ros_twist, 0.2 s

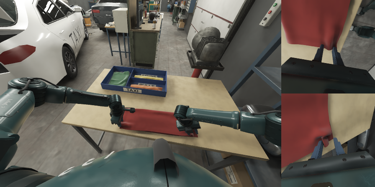R 424 -244 35, 0 -53 -85, 5 -84 53, 36. L 414 200 30, 1 1 -100, -100 1 -1, 28. Base. Head 10 45. Camera 110 14 629, 70 12 -71, 17 -98 0

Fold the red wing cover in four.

right_twist: {linear: {x: -0.002, y: 0.009, z: 0.045}, angular: {x: 0.09, y: 0.02, z: 0.00}}
right_gripper: {position: 0.036}
left_twist: {linear: {x: -0.001, y: 0.001, z: 0.076}, angular: {x: 0.00, y: 0.00, z: -0.11}}
left_gripper: {position: 0.028}
cmd_vel: {linear: {x: 0.000, y: 0.000}, angular: {z: 0.00}}
head: {pan: 0.00, tilt: 0.00}
